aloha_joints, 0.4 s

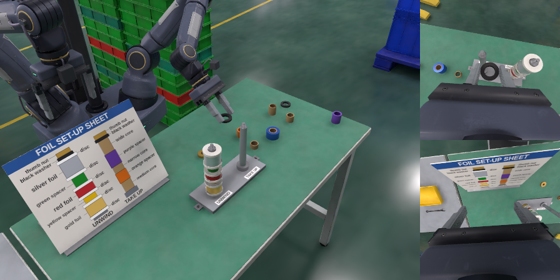R joints 5 2 21 83 -20 101 14, 372 -246 1215, 0 0 -100, 0 100 0, 110. L joints 29 32 60 116 82 -56 86, 534 150 1034, 70 7 -71, 10 -100 0, 42. Torso joints 513. Base. Camera 1154 -540 1699, -55 54 -64, 73 68 -4
[0.500, 0.561, 1.053, 2.017, 1.435, -0.984, 1.509, 0.38, 0.082, 0.034, 0.369, 1.445, -0.354, 1.755, 0.241, 1.00, 0.513, 0.000, 0.000, 0.000]

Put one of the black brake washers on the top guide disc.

[0.260, 0.749, 1.013, 1.796, 1.437, -1.034, 1.355, 0.31, 0.082, 0.033, 0.369, 1.446, -0.353, 1.754, 0.240, 1.00, 0.513, 0.000, 0.000, 0.000]
